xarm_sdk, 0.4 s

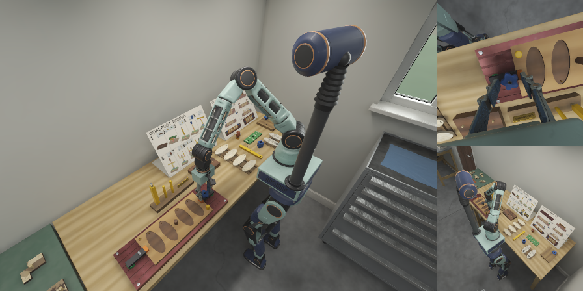R 257 387 79, 1 0 -100, -2 100 0, 55. Base. Camera -223 813 942, 51 -56 -65, -74 -67 0
arm.set_servo_cartesian([257.2, 387.4, 79.2, -179.9, 0.5, -178.9])
arm.set_gripper_position(341)
base.move(0.0, 0.0, 0.0)

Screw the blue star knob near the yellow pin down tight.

arm.set_servo_cartesian([257.4, 387.4, 79.3, -179.5, 0.4, -128.4])
base.move(0.0, 0.2, 0.0)
